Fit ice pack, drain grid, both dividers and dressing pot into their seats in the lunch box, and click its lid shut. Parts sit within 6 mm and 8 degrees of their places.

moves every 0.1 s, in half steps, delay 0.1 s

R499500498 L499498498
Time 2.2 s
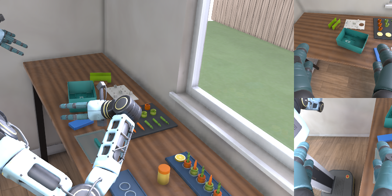C528 R452642489423536552563529573112t519434631i519566631m481566631r481434631e470656396 L363622591559554560566510426112t519566631i519434631m481434631r481566631e288653544

B502502499
B507508497
B514516494
B521524490
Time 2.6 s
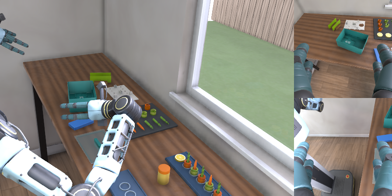C528 R453642490423536553563528572112t519434631i519566631m481566631r481434631e470656397 L364621593559554560566510425112t519566631i519434631m481434631r481566631e289653546

B528531487
B534537485
B539541484
B542545482
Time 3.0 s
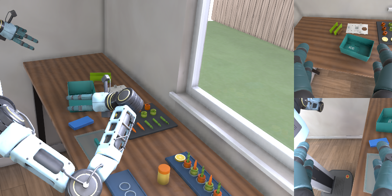C528 R455642506425536556566529570112t519434631i519566631m481566631r481434631e469656411 L371621612562554557563510423112t519566631i519434631m481434631r481566631e293653566

B544548480
B545549480
R497498499 B546549480
B545549480
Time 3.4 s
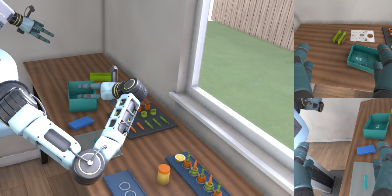C528 R460642529429536560570529566112t519434631i519566631m481566631r481434631e468656432 L383622640565554553558510419112t519566631i519434631m481434631r481566631e301653597

B543547481
B539543483
B535538485
B529532487
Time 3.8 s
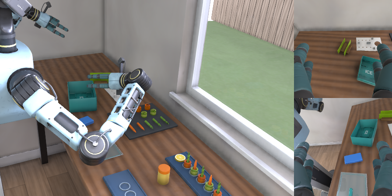C528 R466642551432536564573529562112t519434631i519566631m481566631r481434631e469656453 L395622666568554549553510416112t519566631i519434631m481434631r481566631e312653628

B523525489
B517518492
B510511496
hold
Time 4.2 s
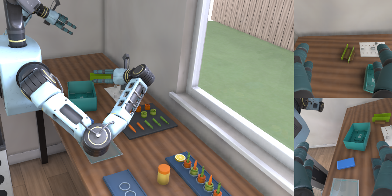C528 R470642561434536566575529559112t519434631i519566631m481566631r481434631e470656465 L402622678569554547551510414112t519566631i519434631m481434631r481566631e319653645

L496498493
hold
hold
hold
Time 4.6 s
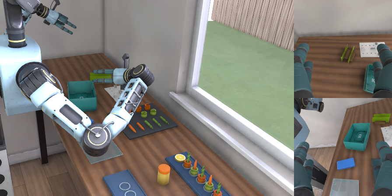C528 R469642560434536566575528560112t519434631i519566631m481566631r481434631e470656466 L401621677569554548551510415112t519566631i519434631m481434631r481566631e319653646

hold
hold
hold
hold
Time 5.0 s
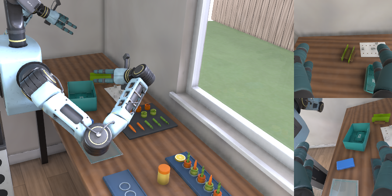C528 R470642561434536566575529559112t519434631i519566631m481566631r481434631e470656466 L402622678569554547551510414112t519566631i519434631m481434631r481566631e319653646

hold
hold
hold
Le513510504
Le529520510
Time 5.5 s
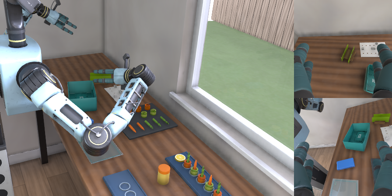C528 R470642561434536566575529559112t519434631i519566631m481566631r481434631e470656466 L402622678569554547551510414112t519566631i519434631m481434631r481566631e319653646

Le546530515
Le553532516
Le560532517
R501502493t500509500i500491500m500491500r500509500 L501504502t500490500i500510500m500510500r500490500e550528511
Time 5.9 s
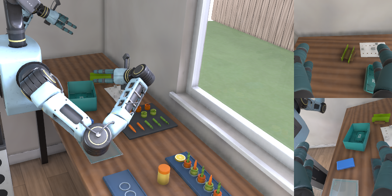C528 R470642561434536566575529559112t519434631i519566631m481566631r481434631e470656466 L402622678569554548551510415112t519566631i519434631m481434631r481566631e325658648

R511508481t500512500i500488500m500488500r500512500 L504516513t500488500i500512500m500512500r500488500e526524498
R525518465495502498500t500511500i500489500m500489500r500511500 L511534521497500504500t500489500i500511500m500511500r500489500
R539530445487502496500t500511499i500490499m500490499r500510499 L520560522494498505500t500493500i500507500m500507500r500493500
R550538430477504494500t500511500i500489500m500489500r500511500 L533582513488496513500t500494500i500509501m500509501r500491501
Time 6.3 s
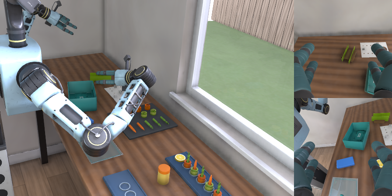C528 R472643559434537566575529559094t519445631i519555632m481555632r481445632e469656465 L403624680569555547551510414094t519555631i519444631m481444631r481556631e331662648

R556542423467508492500t500511500i500489500m500489500r500511500 L548598494480494519500t500499500i500501500m500501500r500499500
R557542422461510488500t500505500i500488500m500488500r500512500 L563604473476494523500t500498500i500503500m500503500r500497500
R557542422457512486500t500505500i500496500m500496500r500504500 L573600455474494524500t500487500i500519500m500519500r500481500
R558542424455514487500t500505500i500496500m500496500r500504500 L581592438476494523500t500499500i500501500m500501500r500499500
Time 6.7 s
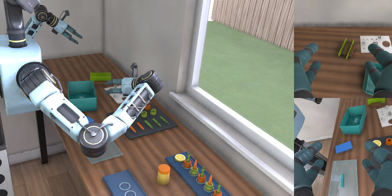C528 R481650547439550562579534551070t519457631i519543631m481543631r481457631e468651459 L410639680562565543552506415085t519551631i519449632m481449632r481551632e329663646

R558542424456516484500t500503500i500497500m500497500r500503500 L582580423478494522500i500498499m500498499r500502499
R554540429459516485500t500510499i500484498m500484498r500516498 L577568417481496521500
R545534437464514487500t500503500i500496500m500496500r500504500 L560552423486496516500e528408556
R536528446471512487500t500499500i500501500m500501500r500499500 L546540430487498511500e535416543
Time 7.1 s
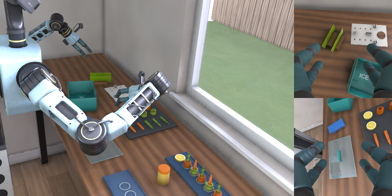C528 R491658534449568552586538535058t519463631i519537631m481537631r481463631e468645455 L424654669552578536555502416080t519549631i519453631m481453631r481547632e331651655

R531524455475510490500 L537532435488498508500e536422536
R536528451474512488500 L534534429487496511500e563476529
R543534443468516485500 L537538412486494512500
R551540432464520482500 L540542391485496514500e629578503
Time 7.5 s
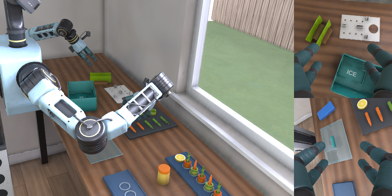C528 R498663526457579543590537523059t519462631i519537631m481537631r481463631e467642453 L432661658545583532556501417082t519549631i519451631m481451631r481549631e337639662

R555542426462522481500 L538542374486496516500e636558499
R556542425462522478500 L525540367487496518500e626530498
R556542423463524476500 L512542367487496518500e614508495
R555542426465524475500 L497544368485496519500e599496493
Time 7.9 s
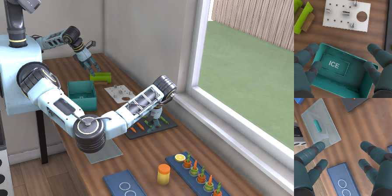C528 R508670514470591530595530504059t519462631i519538631m481538631r481463631e466640451 L438669638537589526559499420082t519549631i519451631m481451631r481549631e359649662

R555544426465524475500 L485548371483496520500e590490489
R555546426465524475500 L473552375479494521500e581486487
R558550424467524474500 L464556377478492524500e575484485
R556552425472522476500 L451558384477492525500e565480483
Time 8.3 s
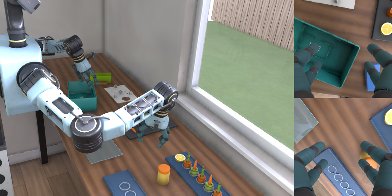C528 R518678501486598514598516486059t519462631i519538631m481538631r481462631e465637448 L437676616526595519562499421082t519549631i519451631m481451631r481549631e375648661

R554552429479516479500 L443562390478492527500e557482485
R544548440487510487500 L458566393478490527500e561498474
R532542457 L488568394478490529500e572520455
R519530475 L514568399482492522500
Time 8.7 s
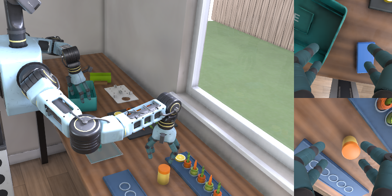C528 R528687488498600501597502474059t519462631i519538631m481538631r481462631e464637447 L430687597512599509566499425082t519549631i519451631m481451631r481549631e387646658

L527566406486496516500
R500506496499502498500 L525558425489498510500
L516548447
L509534469
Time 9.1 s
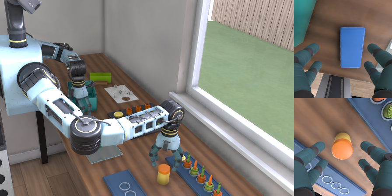C528 R531691485499600500596501474059t519462631i519538631m481538631r481462631e464638447 L433698581500600502568501427082t519549631i519451631m481451631r481549631e398652648

L502520486497498499500
R498498501
hold
R498498501
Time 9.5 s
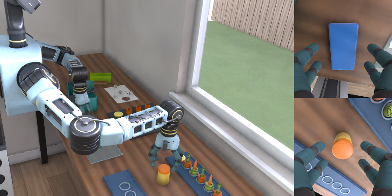C528 R530691485500600500596500473059t519462631i519538631m481538631r481462631e464638447 L435702577500600501569501427082t519549631i519451631m481451631r481549631e400654645

hold
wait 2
R495496503
L496498502
hold
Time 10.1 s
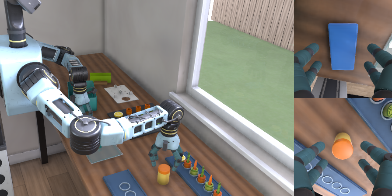C528 R530691485500600500596500473059t519462631i519538631m481538631r481462631e464638447 L435702577500600500569500427082t519549631i519451631m481451631r481549631e400654645

hold
hold
L497512499t500496500i500505500m500505500r500495500
L497524499
L497534499t500496500i500505500m500505500r500495500
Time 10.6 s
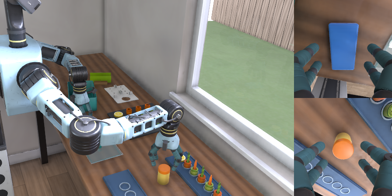C528 R530691485500600500596500473059t519462631i519538631m481538631r481462631e464638447 L435703577500600500569500428081t519549631i519452631m481452631r481548631e400654645

L496532502t500496500i500505500m500505500r500495500
L496526502t500496500i500505500m500505500r500495500
L498516501t500496500i500505500m500505500r500495500
L498508501t500496500i500505500m500505500r500495500
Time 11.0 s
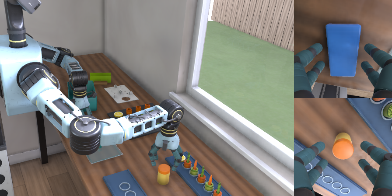C528 R530691485500600500596500473059t519462631i519538631m481538631r481462631e464638447 L434708577500600500569500427069t519543631i519458631m481458631r481542631e399656645

Lt500496500i500505500m500505500r500495500
Lt500495500i500505500m500505500r500495500
Lt500496500i500505500m500505500r500495500
L498500501498500501500t500495500i500505500m500505500r500495500
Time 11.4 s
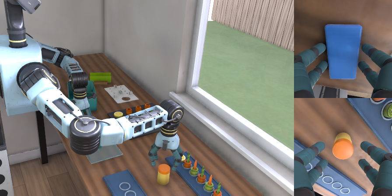C528 R530691485500600500596500473059t519462631i519538631m481538631r481462631e464638447 L435709577500600500569500427059t519538631i519463631m481463631r481537631e399656645

Lt500495500i500505500m500505500r500499500
Lt500499500i500500499m500499500
Lt500492499i500513498m500513498r500487498
Lt500484497i500525494m500525494r500473494
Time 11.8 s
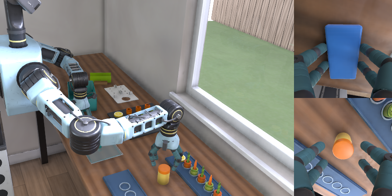C528 R530691485500600500596500473059t519462631i519538631m481538631r481462631e464638447 L435709577499600500569500428052t519535631i519466631m481466631r481535631e399656645

Lt500477494i500535489m500535489r500465489
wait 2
L496484502
L496464504
L495440512499492498500
L493424521502482499500
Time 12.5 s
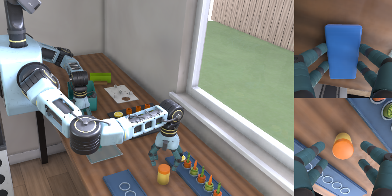C528 R530691485500600500596500473059t519462631i519538631m481538631r481462631e464638447 L434707577499600499569500427049t519533631i519467631m481467631r481533631e399656645

L491418536500470500500
L489422550500462500500e482450540
L487432564500458500500e468450547
L486444574500456500500e455454549
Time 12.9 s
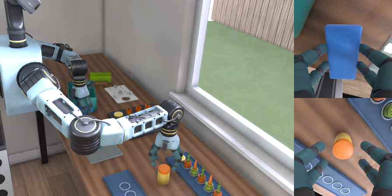C528 R530691485500600500596500473059t519462631i519538631m481538631r481462631e464638447 L433694582500600499578500438049t519533631i519467631m481467631r481533631e397650649

L483456582501454502500
L481466588501454502500
L481476592501454502500
L482484594500454500500
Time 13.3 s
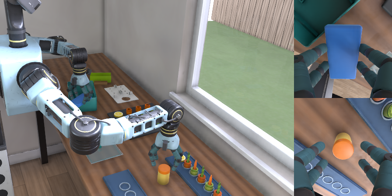C528 R530691485500600500596500473059t519462631i519538631m481538631r481462631e464638447 L431686595500600499592500460049t519533631i519467631m481467631r481533631e388644658

L483490596500454500500
L480494595503454501500
L480496595503454501500
L480496595503456501500
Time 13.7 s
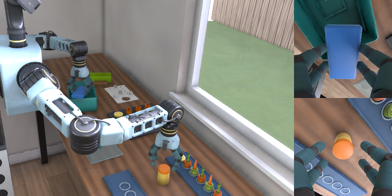C528 R530691485500600500596500473059t519462631i519538631m481538631r481462631e464638447 L428684611500600499599500486049t519533631i519467631m481467631r481533631e373640664

L480498595500456500500
L482500594500456500500
L482504594500462500500
L482506589502472499500
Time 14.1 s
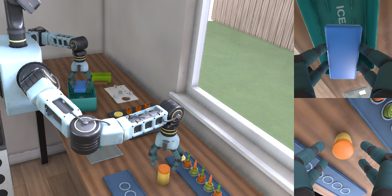C528 R530691485500600500596500473059t519462631i519538631m481538631r481462631e464638447 L425684627500600499599500512049t519533631i519467631m481467631r481533631e360636666

L485510572502484499500
L488512553
R497498499 L493510530
hold
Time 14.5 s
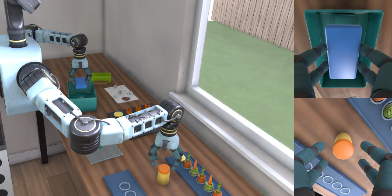C528 R530691485500600500596500473059t519462631i519538631m481538631r481462631e464638447 L423686640501600499597500525049t519533631i519467631m481467631r481533631e351634666

hold
hold
hold
L498514501500498500500
L496530502
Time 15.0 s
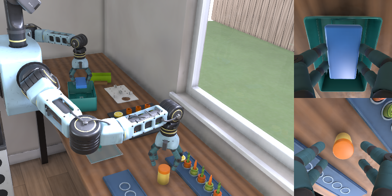C528 R530691485500600500596500473059t519462631i519538631m481538631r481462631e464638447 L423686642500600500597500525049t519533631i519467631m481467631r481533631e350634666

L496550502
L496562502
L496568502
L497566499
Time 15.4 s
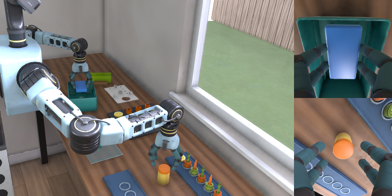C528 R530691485500600500596500473059t519462631i519538631m481538631r481462631e464638447 L423693642500600499597500526049t519533631i519467631m481467631r481533631e350635666

L497556499
L497546499
L497534499
L497524499
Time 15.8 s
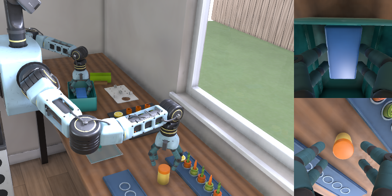C528 R530691485500600500596500473059t519462631i519538631m481538631r481462631e464638447 L423704642500600499597500526049t519533631i519467631m481467631r481533631e350638665

L497516499
L497510499
hold
L498504501500500500500
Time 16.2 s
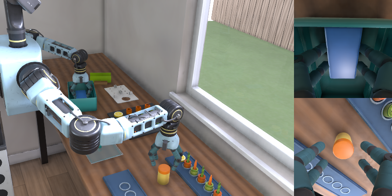C528 R530691485500600500596500473059t519462631i519538631m481538631r481462631e464638447 L423707642500600500597500526049t519533631i519467631m481467631r481533631e350639665

L498504501
hold
hold
L498484501
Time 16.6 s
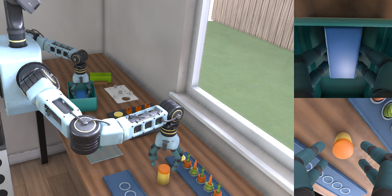C528 R530691485500600500596500473059t519462631i519538631m481538631r481462631e464638447 L423707642500600501597500526049t519533631i519467631m481467631r481533631e351640665

L498466501
L498444501
L497430499
L497424499
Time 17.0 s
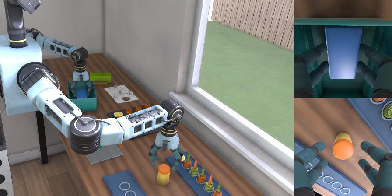C528 R530691485500600500596500473059t519462631i519538631m481538631r481462631e464638447 L423703642500600500597500526049t519533631i519467631m481467631r481533631e350638665

L497424499
L499432498
L497444499e502480504
L497464499
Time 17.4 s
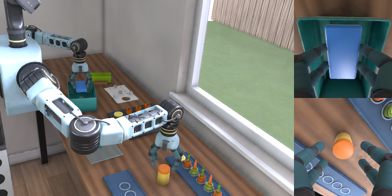C528 R530691485500600500596500473059t519462631i519538631m481538631r481462631e464638447 L423691642500600500597500526049t519533631i519467631m481467631r481533631e349635666

hold
hold
hold
hold
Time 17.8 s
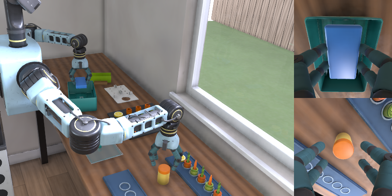C528 R530691485500600500596500473059t519462631i519538631m481538631r481462631e464638447 L423686642500600500597500526049t519533631i519467631m481467631r481533631e350633666

L498514501
L496530502497500499500
L496550502
L496562502
L497568499
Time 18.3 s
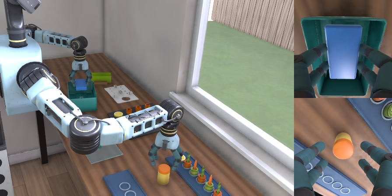C528 R530691485500600500596500473059t519462631i519538631m481538631r481462631e464638447 L423691642500600499597500526049t519533631i519467631m481467631r481533631e349634666

L497566499
L497558499
L497546499
L497534499
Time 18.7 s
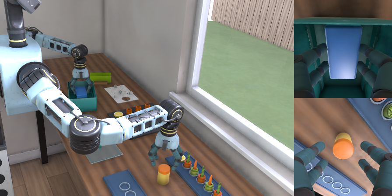C528 R530691485500600500596500473059t519462631i519538631m481538631r481462631e464638447 L423702642500600498597500526049t519533631i519467631m481467631r481533631e350637665

L497524499
L498516501
L498510501
hold
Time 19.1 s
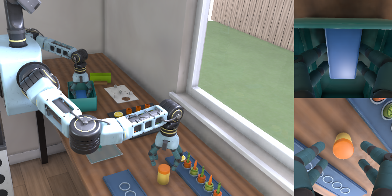C528 R530691485500600500596500473059t519462631i519538631m481538631r481462631e464638447 L423707642500600499597500526049t519533631i519467631m481467631r481533631e350639665

L497506499
hold
hold
hold
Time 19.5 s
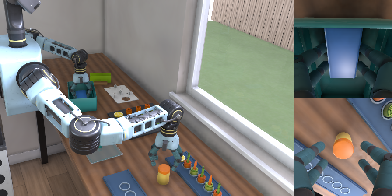C528 R530691485500600500596500473059t519462631i519538631m481538631r481462631e464638447 L423707642500600500597500526049t519533631i519467631m481467631r481533631e351639665

Lt500490498i500517496m500518496r500482496
L498506501t500499500i500499500m500499500r500499500
Lt500502500i500498500m500498500r500502500
L496502502t500504500i500496500m500496500r500504500
L496486500t500505500i500497500m500496500r500505500
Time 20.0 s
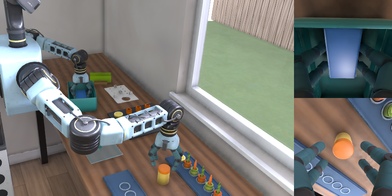C528 R530691485500600500596500473059t519462631i519538631m481538631r481462631e464638447 L423708642500600499597500526053t519534631i519465631m481465631r481534631e351639665

L496462500i500497500m500497500
L497432499
L500406500502500499500
L503386501504500496500
